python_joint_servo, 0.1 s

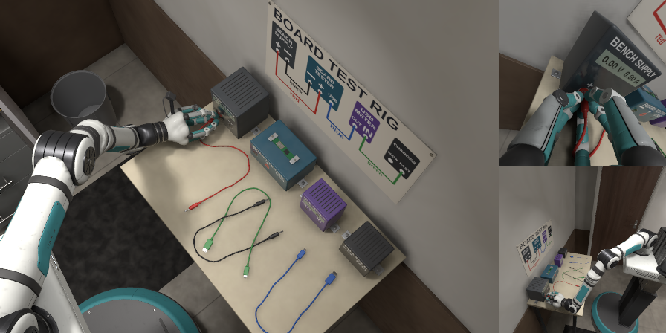R joints -50 93 62 66 -62 84, 658 396 39, 95 -12 -27, -20 -93 -30, 8, tips 0 -12 147, 15 -2 147, 6 12 147, -8 9 147, -11 -4 148. Torso joints 842. Base. Camera 385 -274 1369, 20 33 -92, 85 -53 -1
arm.servo_j([-0.871, 1.618, 1.078, 1.159, -1.080, 1.457])
arm.gripper.move(0.008)
arm.move_thumb(0.000, -0.012, 0.147)
arm.move_index(0.015, -0.002, 0.147)
arm.move_middle(0.006, 0.012, 0.147)
arm.move_ring(-0.008, 0.009, 0.147)
arm.move_little(-0.011, -0.004, 0.148)
torso.move(0.842)
base.move(0.000, 0.000, 0.000)

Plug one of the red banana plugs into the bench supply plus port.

arm.servo_j([-0.869, 1.620, 1.074, 1.159, -1.078, 1.455])
arm.gripper.move(0.004)
arm.move_thumb(0.000, 0.009, 0.133)
arm.move_index(-0.012, 0.004, 0.127)
arm.move_middle(-0.009, -0.013, 0.126)
arm.move_ring(0.009, -0.014, 0.126)
arm.move_little(0.018, 0.006, 0.125)
